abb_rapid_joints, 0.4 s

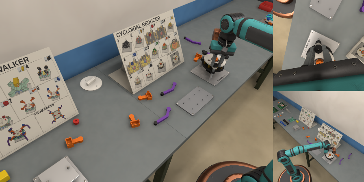R joints 3 -8 108 0 80 29, 572 -24 106, 1 0 -100, 53 85 0, 24. Base. Camera -38 772 741, 63 -36 -69, -43 -90 7
MoveAbsJ [2.6,-8.4,107.6,-0.2,80.2,29.3], vmax, fine, tool0;
g_MoveTo 24.4;
Set_base [0.0,0.0,0.0];

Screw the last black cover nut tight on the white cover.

MoveAbsJ [2.5,-8.5,107.6,-0.2,80.8,88.8], vmax, fine, tool0;
g_MoveTo 0.4;
Set_base [-0.1,0.1,0.0];
